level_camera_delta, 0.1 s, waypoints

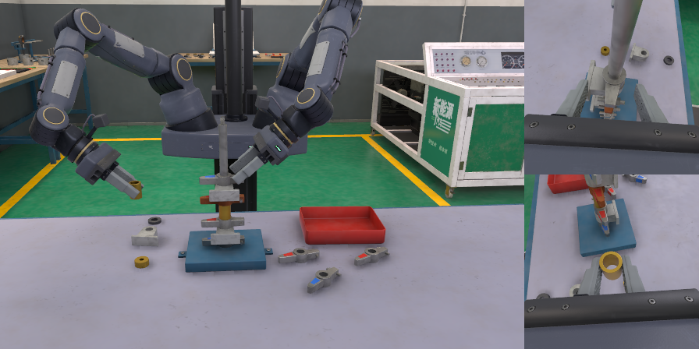R -282 376 966, 77 64 -2, -3 1 -100, 26. L -54 342 986, -75 65 -11, -15 0 99, 62. Base. Camera 548, 0 33 94, 100 0 0

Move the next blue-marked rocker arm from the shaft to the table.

R480580500499497500474 L472510498500505500460 B500499500
